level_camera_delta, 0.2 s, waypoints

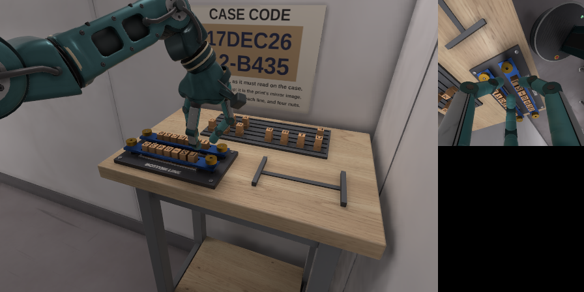R -39 260 492, -10 99 7, -98 -9 -18, 31, tips 0 -24 153, 21 12 152, -21 12 153. Base. Camera 354, -1 50 87, 100 1 0

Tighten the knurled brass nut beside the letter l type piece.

R514504493494463494501t500500500i500500500m500500500 B500500500
